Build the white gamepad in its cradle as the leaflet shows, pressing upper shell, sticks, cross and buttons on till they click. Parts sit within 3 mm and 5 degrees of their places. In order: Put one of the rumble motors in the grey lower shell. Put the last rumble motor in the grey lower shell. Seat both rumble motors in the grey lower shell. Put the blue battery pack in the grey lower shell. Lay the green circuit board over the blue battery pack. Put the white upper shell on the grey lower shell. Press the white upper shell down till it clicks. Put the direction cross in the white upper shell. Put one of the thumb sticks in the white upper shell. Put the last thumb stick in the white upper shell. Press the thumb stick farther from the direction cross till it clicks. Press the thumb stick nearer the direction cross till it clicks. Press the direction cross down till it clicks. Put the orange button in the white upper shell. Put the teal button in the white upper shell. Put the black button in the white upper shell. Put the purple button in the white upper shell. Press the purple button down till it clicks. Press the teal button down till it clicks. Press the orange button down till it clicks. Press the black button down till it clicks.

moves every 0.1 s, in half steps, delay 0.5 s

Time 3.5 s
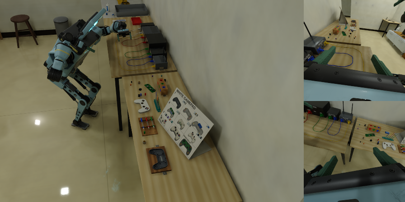C540 R382762721576561522549468419110e322776651 L438794833519527406402511483110e375815928

hold
R500496500 L500496500
R498486500e514494501 L498486500e502492498
R498472502e520484504 L498472500e500480498
R498462502e520472506 L500460500e500468498
R500452500e518466505 L500452500e502460498
R500446500e519460508 L500444500e504454500
R500448500e515460507 L500448500500500498500e502452502
R500454500500500498500e510462505 L500454500e500458502
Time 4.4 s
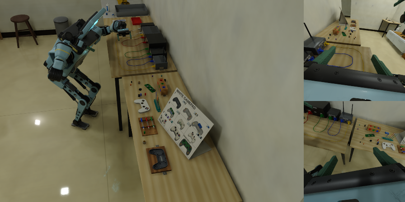C540 R381760721576561522549468419110e323775651 L438791833519527406402511483110e375814928

R500460500e504466504 L500460500e500462500
R500460500e504464504 L500460500e500462500
R500460500e504462504 L500460500e500460500
R500458500e504460504 L500458500e500458500
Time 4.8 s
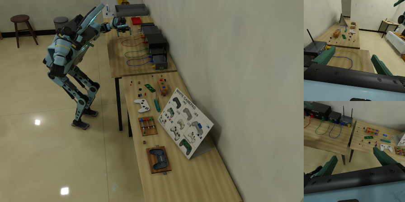C540 R381747721576561522549468419110e328765653 L438779833519527406402512483110e376802928

R500458500e502460504 L500456500e500458500
R500456500e502460504 L502456500e500458500
R502456498e504460504 L502456500e500456500
R502460498e500462504 L500460500e498458500
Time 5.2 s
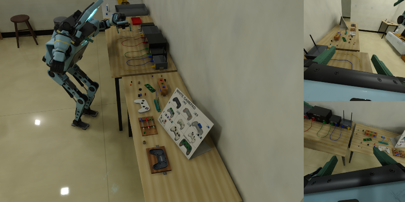C540 R381738721577560522549468419110e329758654 L438769833519527406402512483110e376794928

R502470500500500502500e494468502 L500472500500500502500e496466498
R502484500e496480502 L502486500e496480498
R502498498e500496502
hold
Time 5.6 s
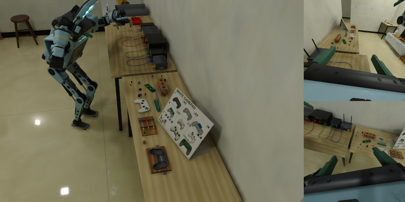C540 R381728721577560522549468419110e330749655 L438760833520527406402512483110e376784928

hold
hold
hold
hold
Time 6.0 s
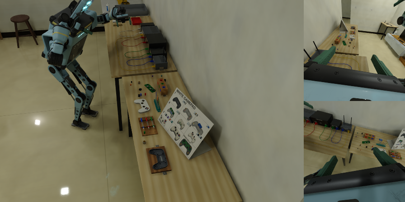C540 R382724721576561522549468419110e329745655 L438756833519527406402511483110e375779928

B501499500
L500500500 B502497500
L500500498 B504495500
B505493500
B507492499
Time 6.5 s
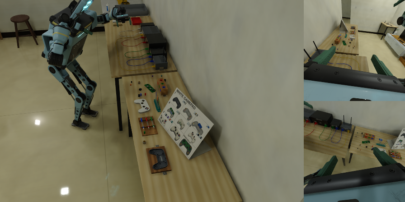C540 R382724721576561522549468419110e329745655 L438756833519527406402511483110e375779928

B508490499
B510489500
B511487500
B512485499
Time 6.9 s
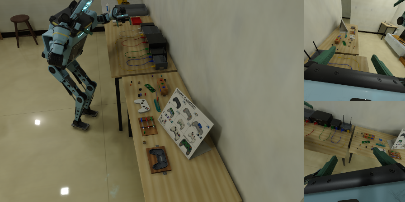C540 R382724719576561522549468419110e330745652 L439756832519527406402511483110e376779925

B513483499
B515482499
B516480499
R502500500 B517479499
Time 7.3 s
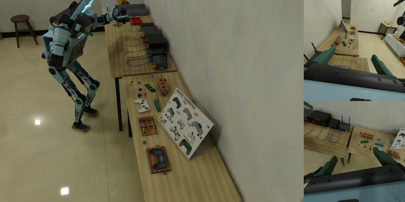C540 R384724714576561522549468419110e332745646 L441756826519527406402511483110e379779919

B519478499
B520476499
B521474499
B522473499
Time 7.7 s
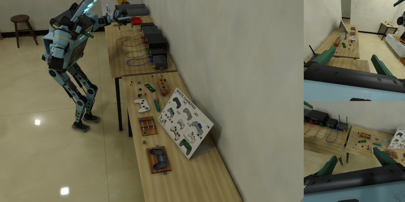C540 R387724704576561521548468419110e335745637 L444756816519527406402511484110e383779909

B523472499
B524471499
B525469499
B526468498
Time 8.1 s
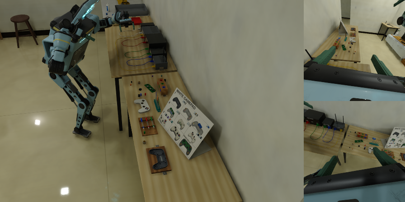C540 R392724692576561521548468418110e340745624 L449756804519527406402511484110e388779896

B527467498
B527466499
B528465499
B529464498
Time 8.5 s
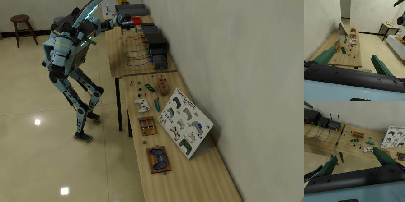C540 R397724676576561521548468418110e345745608 L455756788518527405402511484110e394779880

B530464498
B531463499
B531462499
B531462498
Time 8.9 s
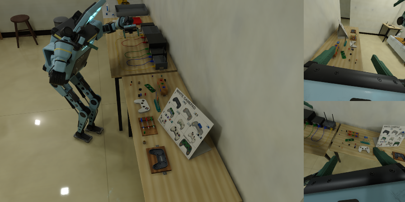C540 R403724660577561521548468418110e349745595 L461756772518527405402511485110e399779867

B531461498
B532461498
B533460498
B533460498
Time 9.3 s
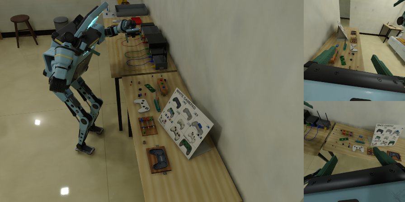C540 R410724638577561520547468418110e358745570 L469756749517527405402511485110e409779841

B533460498
B533460498
B533460499
B533459499
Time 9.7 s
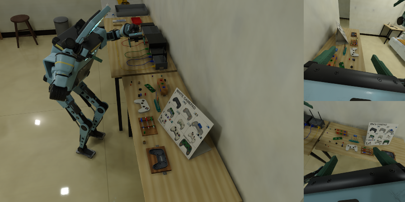C540 R417724616577561520547468418110e364745549 L476756727517527405402511486110e417779820

B532460498
B532460498
B532460498
B532461498
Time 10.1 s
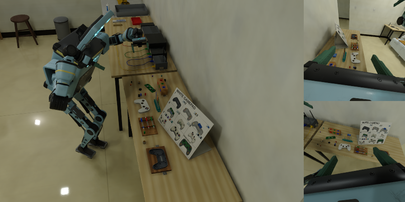C540 R424724594577561519546468417110e371745526 L484756704516527405402511486110e426779798

B532461498
B532461499
B532462499
B531463498
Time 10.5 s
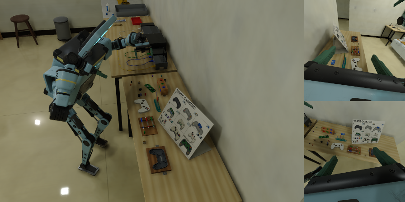C540 R431724572577561519546468417110e377745505 L492756682516527405402511487110e434779776

B530463498
B529464499
B528465499
B527466498
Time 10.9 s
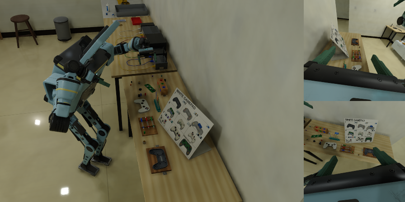C540 R438724550577561519545468417110e384745484 L499756660515527405401511487110e441779754

B527467498
B527468499
B526469499
B524470499
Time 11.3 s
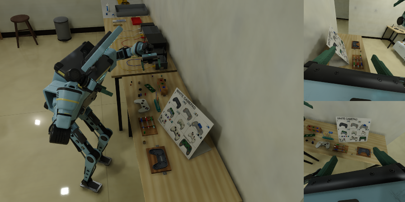C540 R444724530577561518545468417110e390745464 L506756639515527405401511488110e448779734

B523471498
B522472498
B522474499
B521476499
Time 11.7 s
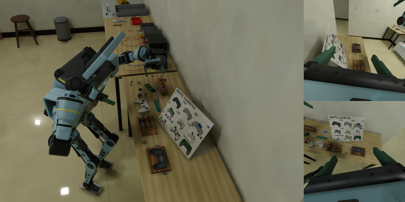C540 R450724512577561518545468416110e395745446 L512756621514527405401511488110e455779716

B519477499
B517478499
B516479499
B516481499
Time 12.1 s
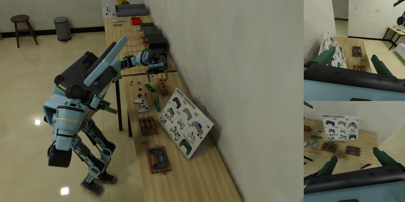C540 R454724496577561518544468416110e399745431 L517756605514527405401511489110e460779701

B514483500
B513485500
B511486499
B510488499
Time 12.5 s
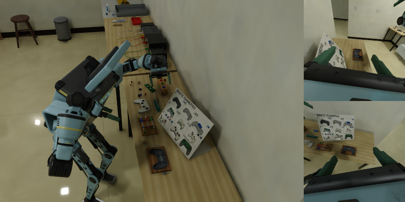C540 R458724483577561517544468416110e402745419 L521756592514527405401511489110e464779689

B509490500
B507491500
B505493499
B504495499
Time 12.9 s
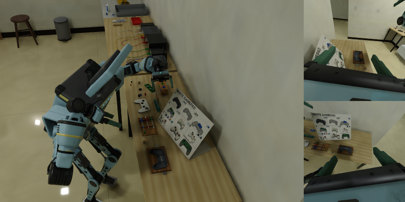C540 R461724474577561517544468416110e404745410 L524756583514527405401511489110e467779680

B503496500
hold
hold
hold
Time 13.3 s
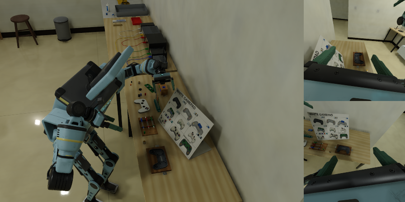C540 R462724469577561517544468416110e406745405 L526756577513527405401511489110e469779675

hold
hold
hold
hold
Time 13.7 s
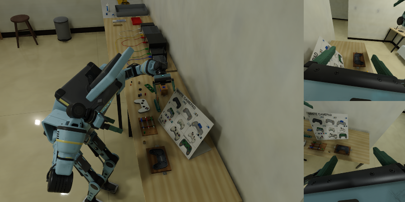C540 R463724467577561517544468416110e406745404 L526756575513527405401511489110e469779674

L502500500500500498500
L506500498502498496500
L512500497503496492500
L516500497505496488500
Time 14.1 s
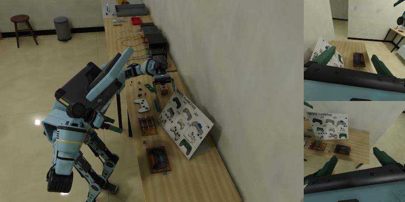C540 R462724467577561517544468416110e406745404 L526756576513527405401511489110e469779674

L520500498505494486500
L524500498505492482500e506494498
L526500496508492481500e508494499
L530496496510490477500e510488499
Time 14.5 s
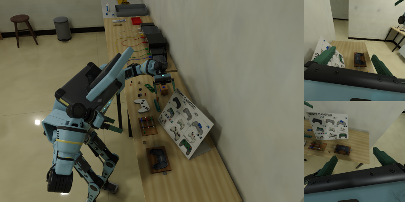C540 R462724467577561517544468416110e406745404 L527756575516528405402515488110e469778674

L534494499510490473500
L538490499510490469500
L540488501513488465500e508476503
L542484501515488461500e510480501
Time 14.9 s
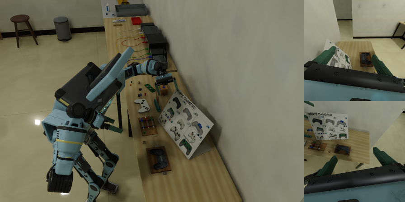C540 R462724467577561517544468416110e406745404 L532756575524530408405528484110e471776674

L542480503515490459500
L542476505516490455500
L540470507518490453500e504472504
L538464507520490449500e506472500
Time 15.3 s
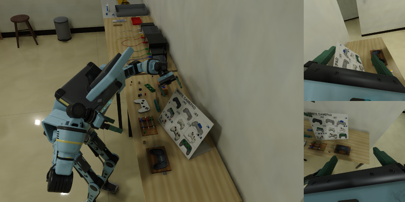C540 R462724467577561517544468416110e406745404 L540754574538530413416551481110e473771674

L534460507520490445500e504470500
L529456508523492442500e498466506
L523454510527494442500e498462504
L517446509527494440500e498464502
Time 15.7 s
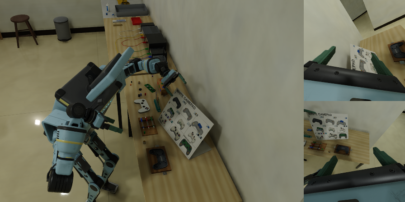C540 R462724467577561517544468416110e406745404 L550749575554525420440578484110e475765674

L511446507529496436500e493466508
L504450506533498434500
L495450508535498435500
L488456505537500435500
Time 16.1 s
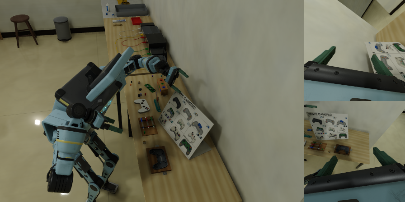C540 R462724467577561517544468416110e406745404 L556739577566512426479598498110e475757675

L480460502539502433500
L476468504543502433500
L471478506547504436500
L467490505549504438500
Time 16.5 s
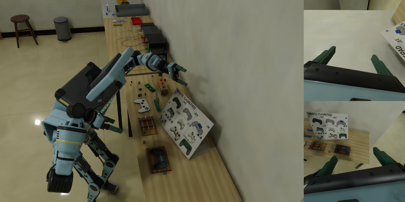C540 R463724467577561517544468416110e406745404 L557728579570496428528593522110e472749677

L465504509551506440500
L465516513555506442500e461476509
L468528520556506446500e459478509
L470540526558506450500e455478509
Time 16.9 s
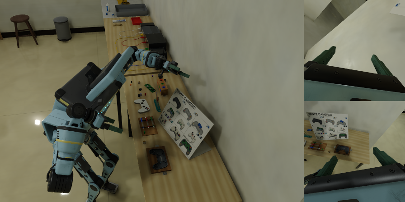C540 R463724467577561517544468416110e406745404 L553721580564487424565563543110e468744678

L471550534560506455500e453484508
L475560542561508459500e453490508
L478570554563506463500e451492506
L481576565565506467500e451496506
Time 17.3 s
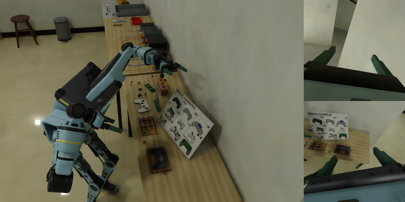C540 R462724467577561517544468416110e406745404 L544724583553494416585500553110e458737680

L482578575562504471500e449500506
L483582583562504477500e450502504
L483584591562504483500e450506504
L482582599561502487500e450512504
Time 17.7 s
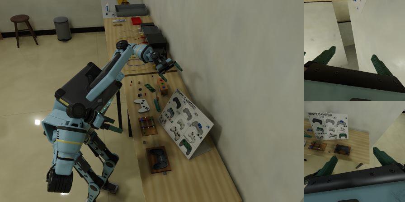C540 R462724467577561517544468416110e406745404 L538737593550517415579451537110e447734682

L480580605559500491500e450514502
L475580608557500494500e450516500
L471576610554498498500e450520500
L467574612552498502500e456522499
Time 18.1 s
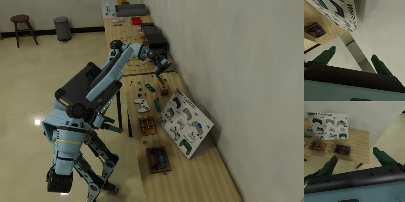C540 R462724467577561517544468416110e406745404 L534755611552545428568427504110e436735684

L463570607548498506500e460522497
L462566603546496508500e464524495
L458560599541496509500e464526495
L454556595539496513500e466528495
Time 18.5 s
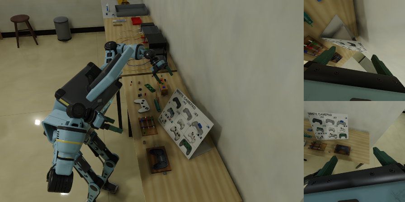C540 R462724467577561517544468416110e406745404 L528772635555569452564429472110e425740684

L453552587535496513500e470528494
L454550581533496513500e468530493
L452546574531496514500e475524492
L453542566527496516500e479522492
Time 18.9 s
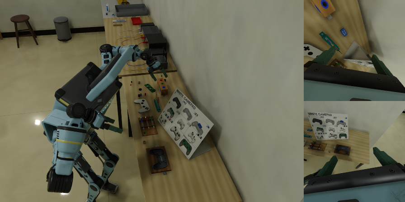C540 R462724467577561517544468416110e406745404 L520787658551583479568446451110e416745683

L455538559523496514500e479528492
L458534551521496514500e480524494
L460532543519496514500e484520495
L463528537517496511500e485520493
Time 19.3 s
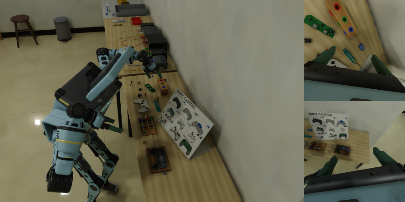C540 R462724467578561517544468416110e406745404 L509798676542590502574467441110e409752681

L465524533513496511500e487520493
L472520526511498509500e491518493
L476516522509498509500e492512495
L481512517508498507500e496514496
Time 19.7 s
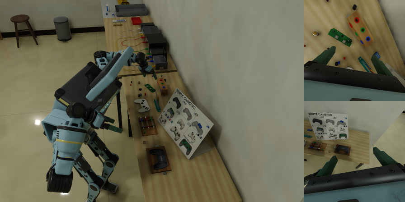C540 R462724467578561517544468416110e405744404 L499806687533593518578484439110e405757680

L485510513506498504500e496512496
Re502502500 L489508507504500504500e496508498
L494502506e502500500
hold
